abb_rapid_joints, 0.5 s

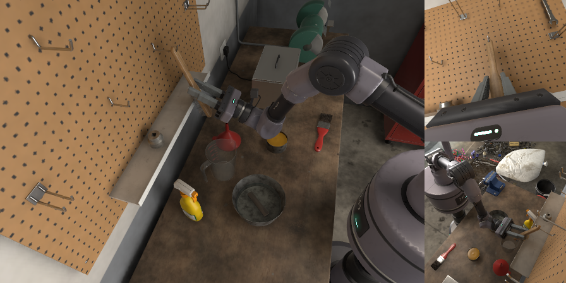R joints 18 63 95 125 116 -32, 718 -142 419, 90 0 44, 1 -100 0, 29. Torso joints 337. Camera 396 435 965, 28 -55 -78, -94 -33 -11
MoveAbsJ [17.6,62.6,94.9,125.4,115.6,-31.7], vmax, fine, tool0;
g_MoveTo 29.5;
Set_torso [337.0];

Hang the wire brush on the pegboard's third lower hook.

MoveAbsJ [17.4,62.9,94.6,125.6,116.0,-31.8], vmax, fine, tool0;
g_MoveTo 59.5;
